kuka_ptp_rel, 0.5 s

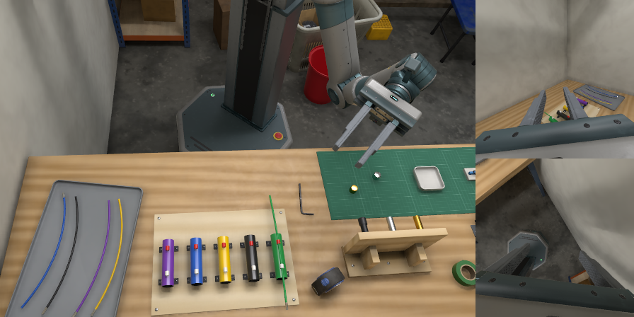R joints -27 126 27 139 109 -63 62, 392 -322 290, 0 0 -100, 0 -100 0, 128. L joints -5 21 65 135 -106 77 -17, 444 546 316, 99 -7 -14, -6 -99 9, 45. Torso joints 753. Camera 932 561 942, -46 -25 -85, -59 81 8

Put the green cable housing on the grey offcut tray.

L: PTP_REL {A1 -0.25, A2 -4.55, A3 -7.04, A4 -3.62, A5 -9.60, A6 4.81, A7 10.12}
